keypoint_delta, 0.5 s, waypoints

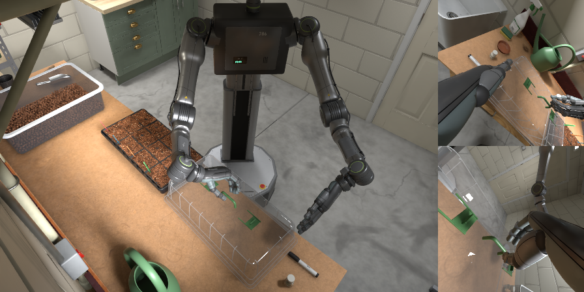R 41 1017 709, 44 84 -30, 73 -14 67, 28, tips 18 33 148, 25 78 149, 5 78 149, -14 79 144, -33 82 130. L 305 1000 678, -87 34 35, 13 -53 84, 33, tips 67 -124 89, 31 -166 121, 5 -182 121, -21 -172 116, -48 -146 102. Camera 2075, 1 73 69, 100 -1 0

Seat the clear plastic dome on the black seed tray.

R509531495499501498505499504t500500500i500500500m500500500l500500500 L478530505500499502500504494t500500500i501497496m500500499r500500500
